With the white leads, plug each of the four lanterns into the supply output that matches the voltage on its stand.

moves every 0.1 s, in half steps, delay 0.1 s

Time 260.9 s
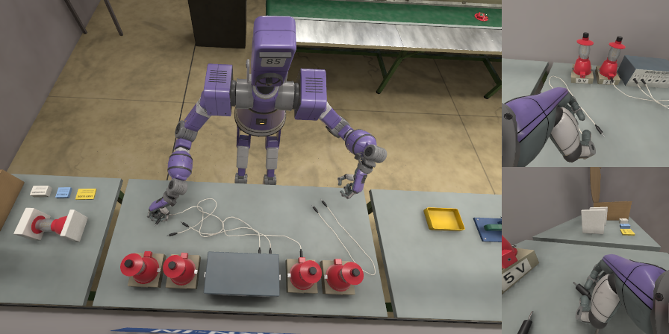C561 R395813342498582443400500503013t517527607i517565608m506544568r490542561e426764444 L609769370440579509482475595011t517472606i517435608m506457575r490460566e618760453

Rt500501499m500500506r500499505
Rr500499503
Rm500500502
R500494502t500501500
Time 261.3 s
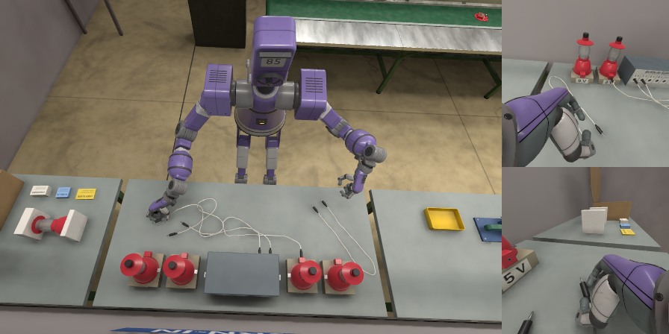C561 R395813342498582443400500503012t517527606i517566608m506543573r490540565e426764444 L609769370440579509482475595011t517472606i517435608m506457575r490460566e618760453

R499482508
R499470522
R501466538
R503468543
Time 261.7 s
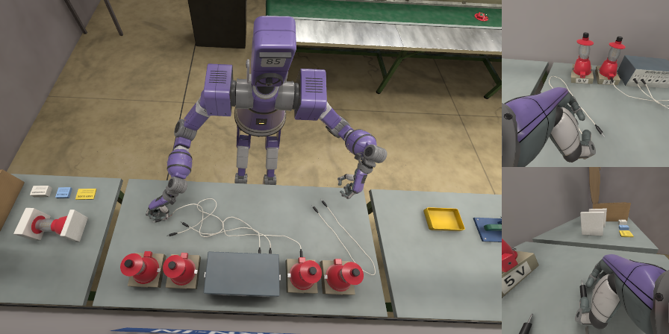C561 R395808345498582443400500504011t517528606i517566608m506543574r490540566e424763448 L609769370440579509482475595011t517472606i517435608m506457575r490460566e618760453

R502476534
R499486522
hold
hold
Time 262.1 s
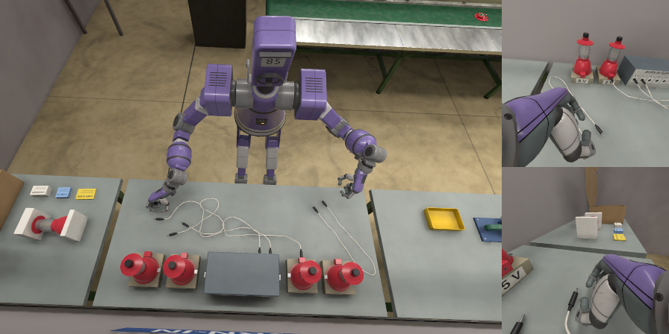C561 R396804351498582443400500503011t517528606i517566608m506543574r490540566e422762454 L609769370440579509482475595011t517472606i517435608m506457575r490460566e618760453

hold
hold
R501488506502498496500e483486504 L501506496498506500500
R502472512507494491500 L501512492498514502500
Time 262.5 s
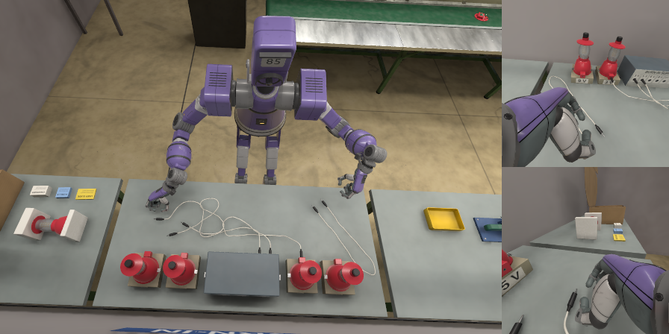C561 R396803352499582443400501503011t517528606i517566608m506543574r490540566e421761454 L609769370440579510483475595011t517472606i517435608m506457575r490460566e618760452

R503454521514490484500 L502520486496524503500
R507442525517486478500 L502526482494530503500
R513434528519480474500 L503530478492536503500
R521436527517476474500 L503532478492538503500
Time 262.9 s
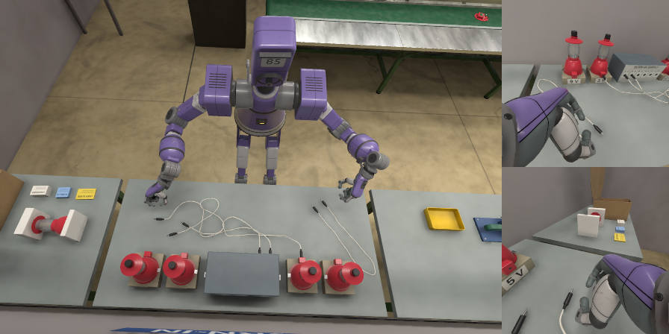C561 R398791358519587455402517493011t517528606i517566608m506543574r490540566e412752457 L610775366441578521507480598011t517472606i517435608m506457575r490460566e620759447

R527440524515472476500 L503532478492538503500
R529446524511470475500 L501532478492538503500
R531454522509468477500 L501532478492538503500
R533460522507466479500 L503532478492538503500
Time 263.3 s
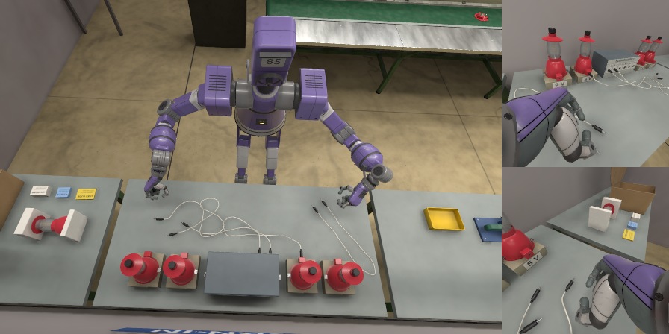C561 R405781363539586466408532477011t517528606i517566608m506543574r490540566e407744460 L610781363446578530531485594011t517472606i517435608m506457575r490460566e622756438

R536466521504466482500 L503532478492538503500
R536470521502466482500 L503532478492536503500
R536474521500464484500 L501532478492538503500
R535478523498464484500 L501532478490538503500
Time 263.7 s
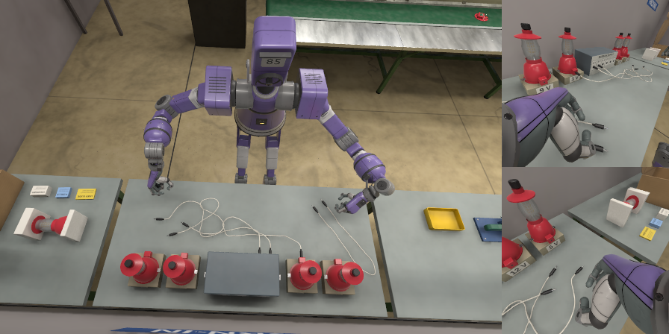C561 R413775367555581479421543456011t517528606i517566608m506543574r490540566e406741463 L611788359453579539555491583011t517472606i517434608m506457575r490460566e622754426

R537480523496464485500e500494516 L499534480490538503500
R535484523496464487500 L496538485492538503500
R533486522493464489500 L493542493492536501500
R531488522493468489500 L492544499492534501500
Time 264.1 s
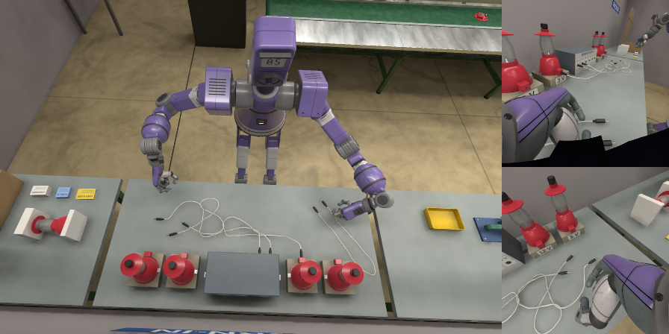C561 R420771373566575492439547436011t517528606i517566608m506543574r490540566e406741466 L610796356463581546575498566011t517472606i517434608m506457575r490460566e619751413

R526490519495474493500 L489542509494526501500
R517494512497482496500 L488534513496518501500
R507498505 L493520511
R502500502500498498500
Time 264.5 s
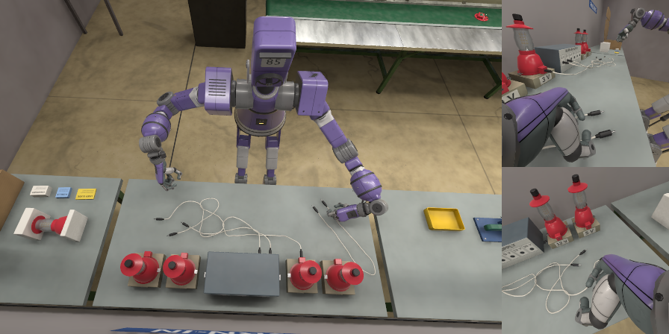C561 R424769376569572499450548428011t517528606i517566608m506543574r490540566e407741467 L609803358468582548584500555011t517472606i517434608m506457575r490460566e617751410

L500500500
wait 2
L502500500500496500500
L504500502500490500500
L507500505500480500500
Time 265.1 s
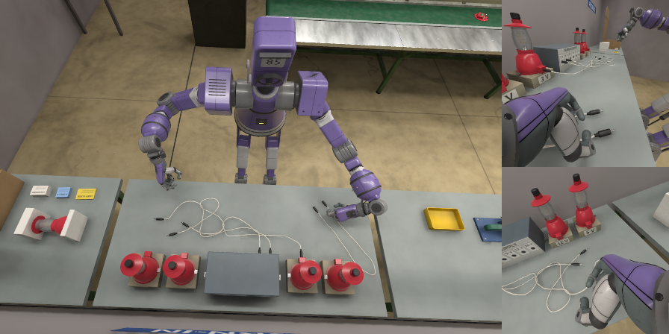C561 R424769376570572500450548428011t517528606i517566608m506543574r490540566e407741467 L609803358468582547583500556011t517472606i517434608m506457575r490460566e617751412

L507500507500474500500
L509500509500470500500
L509500509500468500500
L509502509500468500500
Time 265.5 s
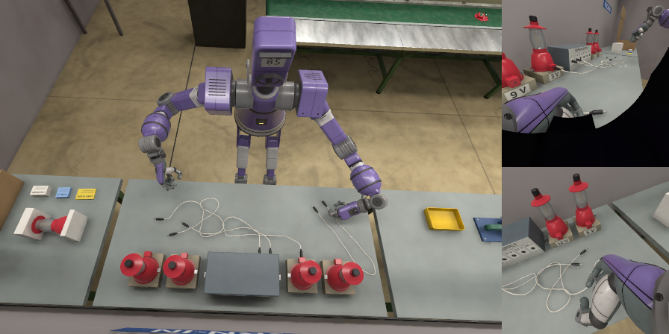C561 R425769376570572500450548428011t517528606i517566608m506543574r490540566e407741467 L610803359459582541571500571011t517472606i517434608m506457575r490460566e619755421

L507500507500470500500
L505500507500478500500
L505500505500486500500
hold
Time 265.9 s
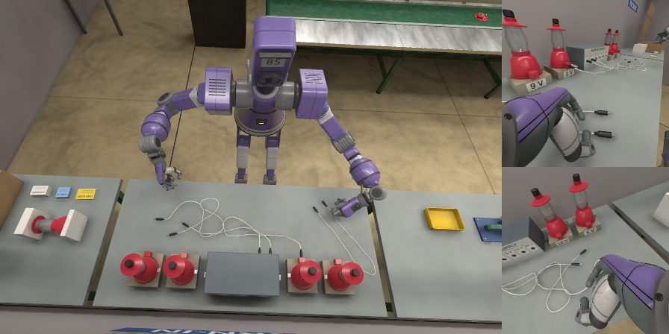C561 R425769376570572500450548428011t517528606i517566608m506543574r490540566e407741467 L611803360453582532556500583011t517472606i517434608m506457575r490460566e619757429

L500502500500498500500
hold
L500500500
L500500502
L491508505
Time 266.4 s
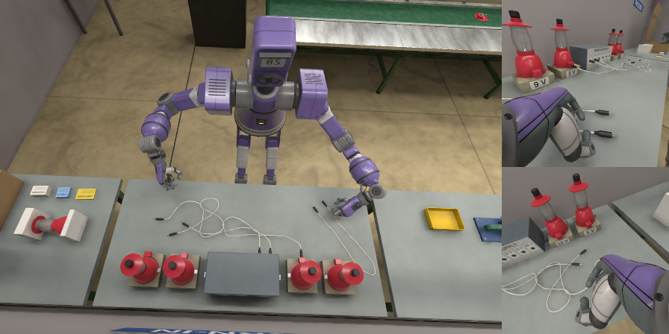C561 R425769376570572500450548428011t517528606i517566608m506543574r490540566e407741467 L611803360452582531555500584011t517472606i517434608m506457575r490460566e619757430

L483516510
L474526517500498500500
L469530522
L471532520
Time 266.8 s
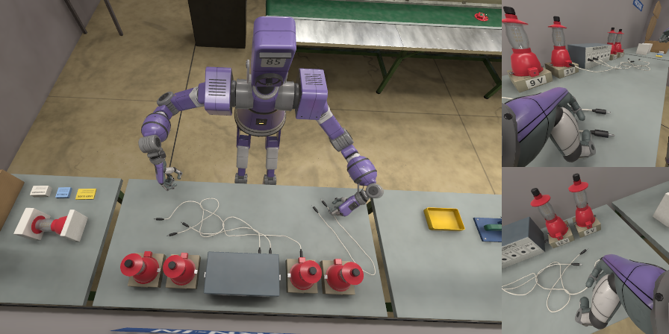C561 R425769376570572500450548428011t517528606i517566608m506543574r490540566e407741467 L608806363452582531554500584011t517472606i517434608m506457575r490460566e617760434

L478528515
L485524508
L489520505
L496512503
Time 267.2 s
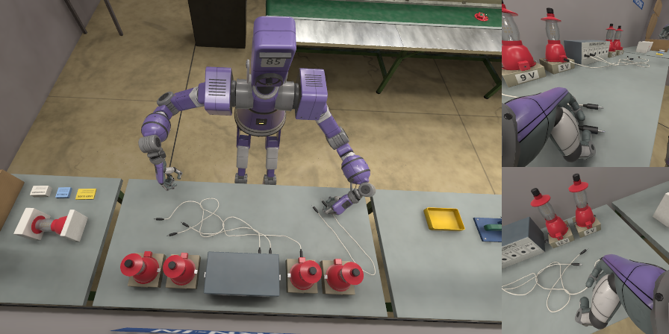C561 R425769376570572500450548428011t517528606i517566608m506543574r490540566e407741467 L603812365452582531554500584011t517472606i517434608m506457575r490460566e615763436

hold
hold
hold
Lt500495500i501505500
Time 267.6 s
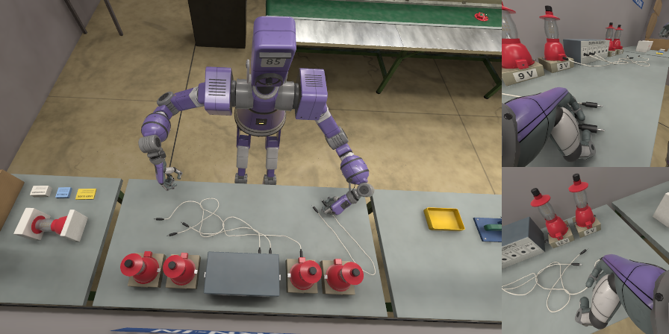C561 R424769376570572500450548428011t517528606i517566608m506543574r490540566e407741467 L603813366452582531554500584011t517472606i517434608m506457575r490460566e615763436

hold
Li500505500
Lt500498500i500505500
Li500505500
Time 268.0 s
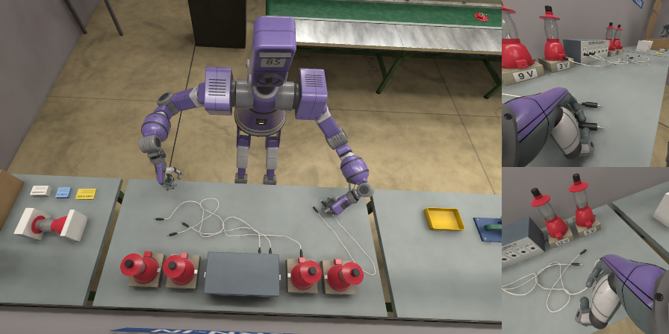C561 R424769376570572500450548428011t517528606i517566608m506543574r490540566e407741467 L603813366452582531554500584004t517467606i518439608m506457575r490460566e615763436

Lt500498500i500501500
Lt501499498i501503498m500500499
Lt501495497i501507496m500500497r500500497
Lt501493496i502509495
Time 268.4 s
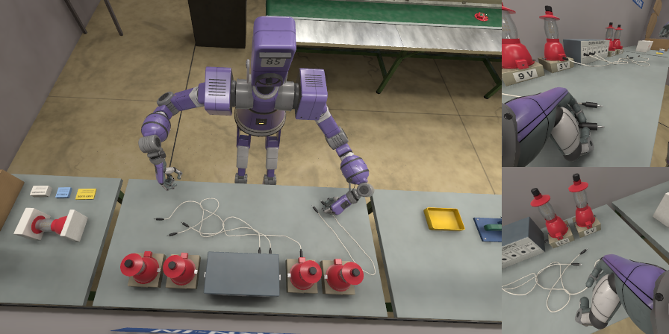C561 R424769376570572500450548428011t517528606i517566608m506543574r490540566e407741467 L603813366452582531554500584002t518467606i518441608m506457574r490460566e615763436

Lm500500497r500500497
L500492500502496500500i501508497m500500497r500500497
L500474500502492500500m500500497
L501458494502484498500t500496498i501505498m500500497r500500497
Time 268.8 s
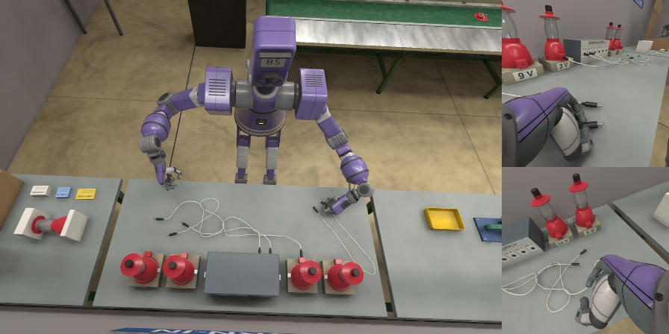C561 R425769376570572500450548428011t517528606i517566608m506543574r490540566e407742467 L603812366452582531553499585001t518466606i519444608m506457570r490460561e615763438

L502452488504474499500t500497499i501503499m500500497r500499497
L502456482506466499500m500500497
L503466480506462497500i500504498
L501474476506460497500m500499498r500499499
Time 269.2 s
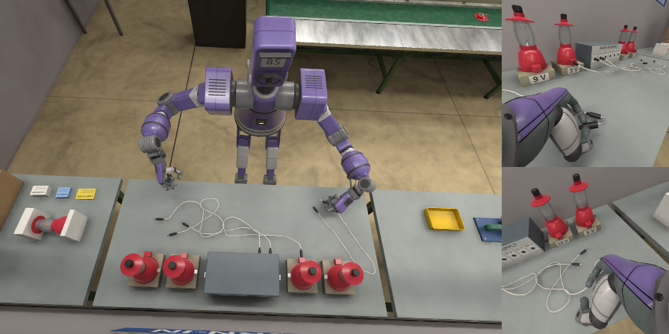C561 R425769376570572500450548428011t517528606i517566608m506543574r490540566e407741467 L603803363448582524536496593001t518466606i519444608m506457566r490459558e615763443

L501480476506462499500t500496498
L503482476506462499500i501505497m500499498r500499499
L503482476506460497500t500494497i501506497r500499499e482512512
L501482476506460497500t500496498i501505498r500499499
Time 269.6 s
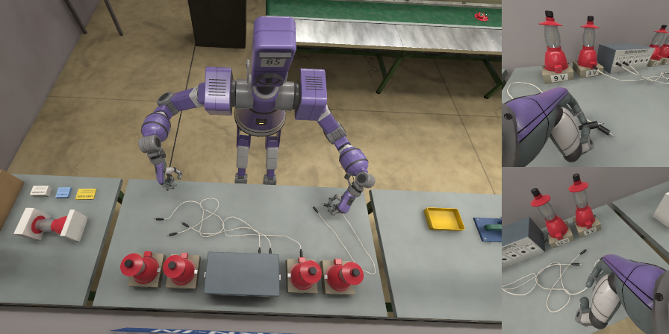C561 R425769376570572500450548428011t517528606i517566608m506543574r490540566e407741467 L604798357444582512508491599001t518466606i519444608m506456564r490458557e613764446

L501484478506462499500
L501484476506462499500i501504498
L501482476506460501500m500500501r500501501
L501482476506460501500
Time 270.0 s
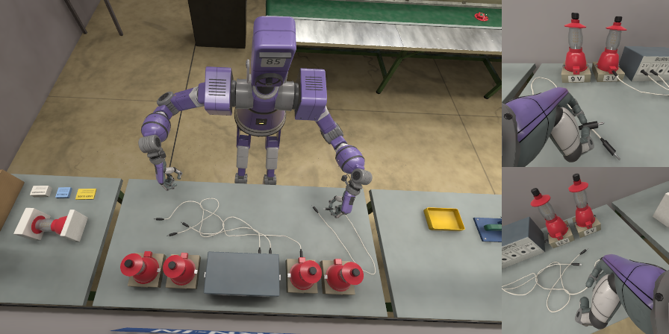C561 R425769376570572500450548428011t517528606i517566608m506543574r490540566e407741467 L604795352444583500481486597001t518466606i519444608m506456563r490457556e610766447

L501484476506462501500
L501486476508460501500m500500501
L501488474508460501500
L501494474506462501500i501505497
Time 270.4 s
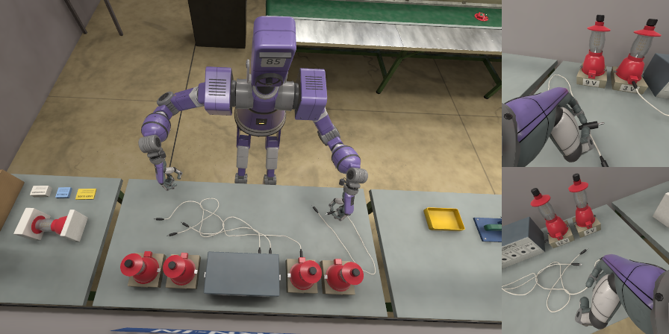C561 R425769376570572500450548428011t517528606i517566608m506543574r490540566e407741467 L604792347444582488454481587001t518466606i519444608m506456565r490458557e606769444

L499498474506462503500
L499504474506460503500
L500506472506460503500
L500508472508460503500
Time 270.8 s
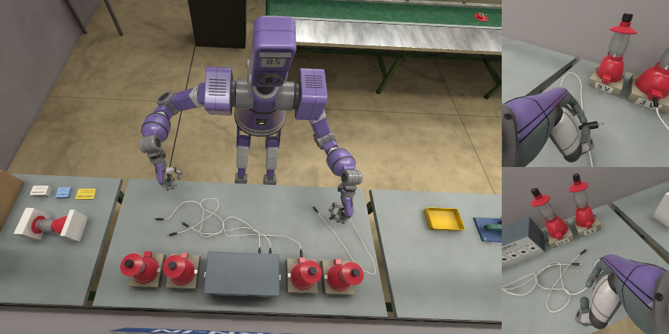C561 R425769376570572500450548428011t517528606i517566608m506543574r490540566e407741467 L605792341448582477433477570001t518466606i519444608m506456565r490458557e600772439

L502508472505462505500
L500508472505462505500
L500510472505462505500
L500510472505460505500
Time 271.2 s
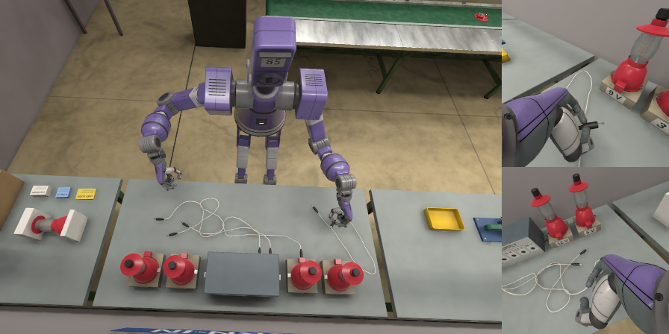C561 R425769376570572500450548428011t517528606i517566608m506543574r490540566e407741467 L605793335453582467417472548001t518466606i519444608m506456565r490458557e592774432

L500510472503460504500
L500508470503462504500
L500510468503460504500e477494459
L499514462503462506500e490490456
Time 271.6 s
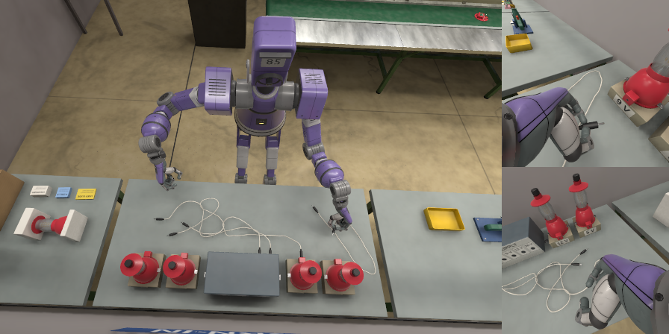C561 R424769376570572500450548428011t517528606i517566608m506543574r490540566e407741467 L605795328460581457408467523001t518466606i519444608m506456565r490458557e585774423

L498516455503464506500e490486450
L498516453503468504500e497482449
L497512457502478502500e501482458
L500510470500486502500e500486472
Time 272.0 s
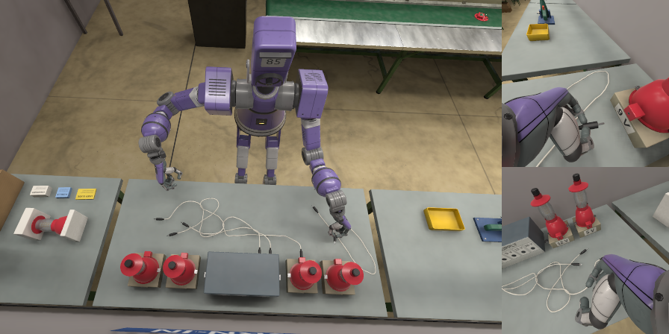C561 R424769376570572500450548428011t517528606i517566608m506543574r490540566e407741467 L605798319469581450407463499001t518466606i519444608m506456565r490458557e585771414

L500506486e498494486
hold
L500500500
hold
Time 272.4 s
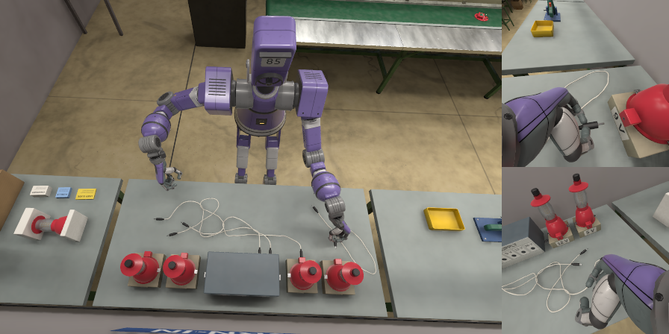C561 R425769376570572500450548428011t517528606i517566608m506543574r490540566e407741467 L605799316470580448407462495001t518466606i519444608m506456565r490458557e584770412

hold
L500500484500498498500
L498500466502496498500
L497498457502496500500
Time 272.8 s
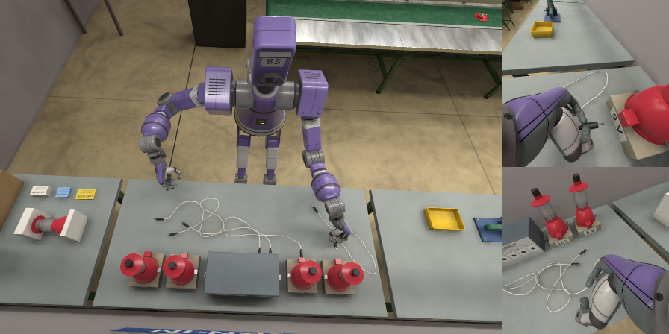C561 R425769376570572500450548428011t517528606i517566608m506543574r490540566e407741467 L605799313471581448407463494001t518466606i519444608m506456565r490458557e584768409

L499498460
L500500472
L500500482
L500500488
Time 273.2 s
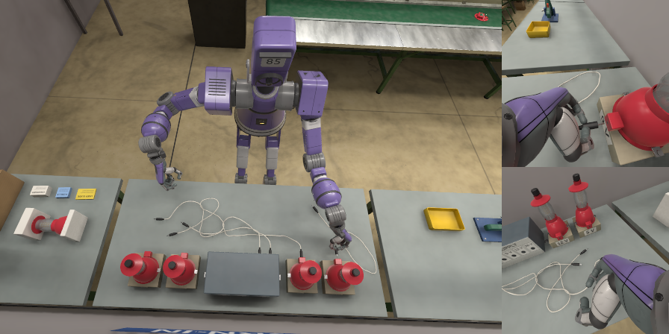C561 R425769376570572500450548428011t517528606i517566608m506543574r490540566e407741467 L605799306471581449407463493001t518466606i519444608m506456565r490458557e583765403

L500500488
L499500490
L499500492
hold
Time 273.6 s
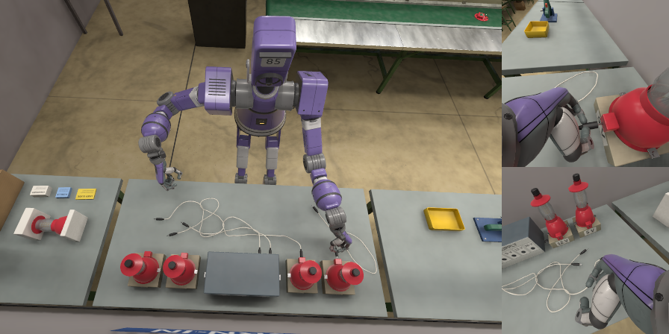C561 R425769376570572500450548428011t517528606i517566608m506543574r490540566e407741467 L605799304471581448407463493001t518466606i519444608m506456565r490458557e583764401

hold
L500500498t501495498i501506497m500500499
Lt501494497r500499499
Lt501491496i501509495
